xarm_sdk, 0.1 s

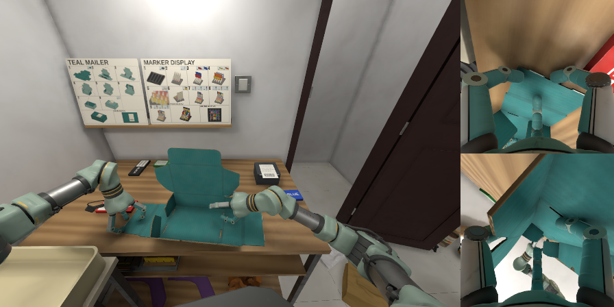R 545 -66 49, 49 69 -53, -86 47 -19, 69, tips 0 -43 145, 37 21 146, -37 22 146. L 576 292 7, -12 -9 -99, 78 60 -14, 47, tips 0 31 132, 27 -16 133, -28 -16 133. Base. Head -12 30. Camera 112 -18 559, 84 -18 -51, -21 -98 0
right.set_servo_cartesian([545.3, -66.0, 49.2, -160.4, 55.6, -101.9])
right.set_gripper_position(413)
right.move_thumb(0.0, -42.7, 145.1)
right.move_index(36.7, 21.1, 145.8)
right.move_middle(-36.7, 21.7, 145.7)
left.set_servo_cartesian([576.5, 291.8, 6.9, -171.7, -0.2, 127.5])
left.set_gripper_position(280)
left.move_thumb(0.0, 30.9, 132.0)
left.move_index(27.3, -15.6, 132.9)
left.move_middle(-27.6, -15.8, 132.6)
base.move(0.0, 0.0, 0.0)
head.move(-12.1, 30.2)

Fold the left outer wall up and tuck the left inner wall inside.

right.set_servo_cartesian([543.1, -66.6, 34.3, -160.6, 55.9, -102.2])
right.set_gripper_position(523)
right.move_thumb(0.0, -38.9, 144.4)
right.move_index(66.5, 29.4, 142.8)
right.move_middle(-36.9, 21.9, 145.7)
left.set_servo_cartesian([575.4, 286.8, 1.3, -171.7, -0.2, 127.5])
left.set_gripper_position(286)
left.move_thumb(0.0, 32.1, 133.0)
left.move_index(27.5, -15.9, 133.1)
left.move_middle(-28.3, -15.8, 132.7)
base.move(0.1, 0.0, 0.0)
